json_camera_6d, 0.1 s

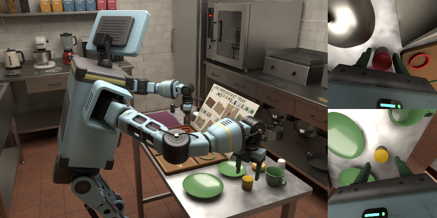R 338 262 1139, 2 93 36, 77 22 -60, 68. L 152 76 1794, 3 93 36, -17 36 -92, 60. Base. Camera 742, -3 -93 -36
{"right": {"position": [0.338, 0.262, 1.139], "rotation": [0.634, -0.290, 0.717, 0.773, 0.216, -0.597], "gripper": 0.068}, "left": {"position": [0.152, 0.076, 1.794], "rotation": [0.985, 0.038, -0.171, -0.173, 0.357, -0.918], "gripper": 0.060}, "base": [0.000, 0.000, 0.000]}

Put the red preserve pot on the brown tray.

{"right": {"position": [0.338, 0.262, 1.139], "rotation": [0.634, -0.289, 0.717, 0.773, 0.216, -0.597], "gripper": 0.068}, "left": {"position": [0.151, 0.076, 1.794], "rotation": [0.984, 0.037, -0.172, -0.174, 0.357, -0.918], "gripper": 0.038}, "base": [0.000, 0.000, 0.000]}
